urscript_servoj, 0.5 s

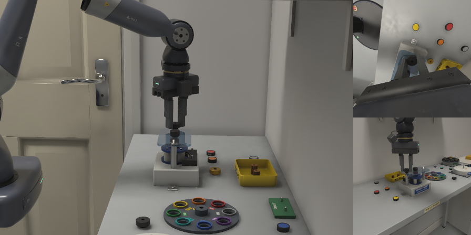R joints -14 33 80 0 67 -111, 518 113 976, -1 -1 -100, 82 58 -1, 27. Torso joints 483. Camera 499 -1178 1340, 2 96 -26, 100 -1 1
servoj([-0.2436, 0.5822, 1.3908, -0.0035, 1.1771, -1.9388])
rq_move(192)
set_torso([0.483])

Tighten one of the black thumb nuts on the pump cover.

servoj([-0.2442, 0.5804, 1.3928, 0.0013, 1.1709, -0.8733])
rq_move(200)
